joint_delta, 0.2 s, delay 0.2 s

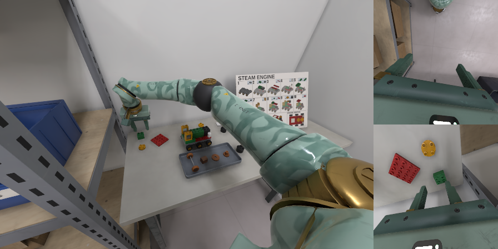R joints 112 23 -100 60 -124 98 -141, 705 -213 63, 19 -12 -97, 51 86 -1, 46. L joints 75 140 -54 139 147 -99 94, 225 464 152, 0 -1 -100, -86 50 0, 110. Torso joints 181. Base. Head -42 36. Camera 206 -58 428, 60 -54 -59, -67 -74 0

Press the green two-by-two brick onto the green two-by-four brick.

R477489507476512447411500 L500499498500498501500500 E500500
